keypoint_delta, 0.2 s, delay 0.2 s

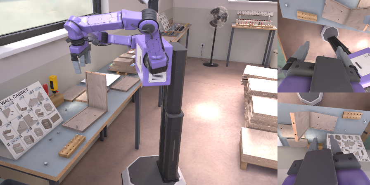R -322 461 1406, 0 100 0, -7 0 -100, 42. L -275 403 1181, 7 98 20, 31 -21 93, 94. Base. Camera 1663, 0 42 91, 100 -1 0

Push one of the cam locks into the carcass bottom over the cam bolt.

R477537520514501468501497508 L501500499499500501499500501 B500500500
